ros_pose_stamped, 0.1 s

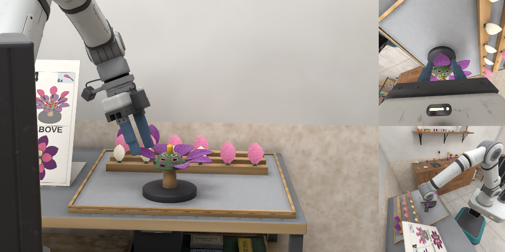R 496 -358 107, -25 -28 -93, 72 -69 2, 48. Camera -757 -1 464, 91 -34 -23, -34 -94 1
pose: {position: {x: 0.4961, y: -0.3580, z: 0.1067}, orientation: {x: 0.904, y: 0.383, z: -0.172, w: 0.083}}
gripper: {position: 0.0477}

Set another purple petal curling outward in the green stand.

pose: {position: {x: 0.4965, y: -0.3583, z: 0.1061}, orientation: {x: 0.904, y: 0.383, z: -0.172, w: 0.083}}
gripper: {position: 0.0570}
